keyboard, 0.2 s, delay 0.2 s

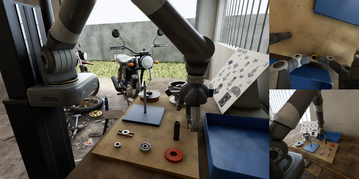R 205 337 525, 0 100 0, 13 0 99, 16, tips 0 -22 159, 30 124 158, 0 18 161, -30 124 158. Camera 361, -1 33 94, 100 3 0

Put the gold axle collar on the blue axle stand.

> r2 x16 thumb 0 3 -1 index 0 -3 2 middle 0 -2 0 ring 0 -3 2
